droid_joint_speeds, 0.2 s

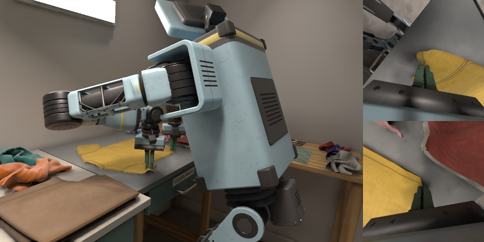R joints 107 35 -109 129 71 -76 -40, 333 -124 834, 0 0 -100, -69 -73 0, 3. L joints 94 36 -102 141 62 -88 51, 260 124 834, 0 0 -100, 83 56 0, 4. Torso joints 434. Base. Camera -320 769 1192, 55 -81 -19, -82 -58 7

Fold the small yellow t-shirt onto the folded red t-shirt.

[0.01, 0.00, 0.08, -0.04, 0.14, -0.06, 0.23, 0.97, 0.10, 0.01, 0.07, 0.09, 0.15, -0.03, -0.14, 0.97, 0.000, 0.000, 0.000, 0.00]
